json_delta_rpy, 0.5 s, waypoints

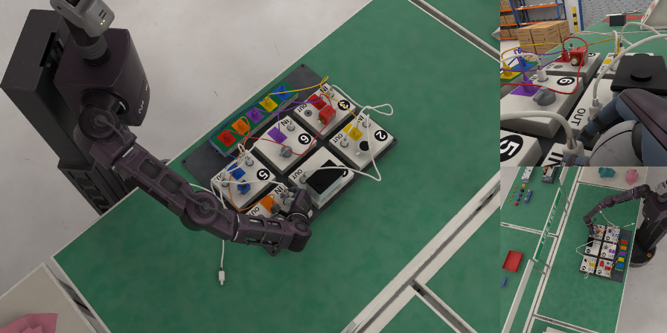R 517 -127 67, -55 47 -69, 64 77 2, 4, tips 16 28 105, 14 50 105, 6 38 53, -9 36 47, -18 35 43. Base. Camera 566 -729 1486, -10 43 -90, 99 13 -5

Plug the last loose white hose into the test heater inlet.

{"arm": {"position": {"x": -0.5, "y": -1.9, "z": -5.8}, "rotation": {"roll": -0.2, "pitch": 0.1, "yaw": 0.0}, "grip": 0.00, "thumb": {"thumb_x": 0.1, "thumb_y": 20.0, "thumb_z": -7.0}, "index": {"index_x": 2.1, "index_y": -18.0, "index_z": -7.0}, "middle": {"middle_x": 0.0, "middle_y": 0.0, "middle_z": -0.1}, "ring": {"ring_x": 0.7, "ring_y": -1.5, "ring_z": 0.6}, "little": {"little_x": 0.5, "little_y": -0.8, "little_z": 0.5}}, "base": {"forward": -0.1, "left": 0.0, "turn_left": 0.0}}
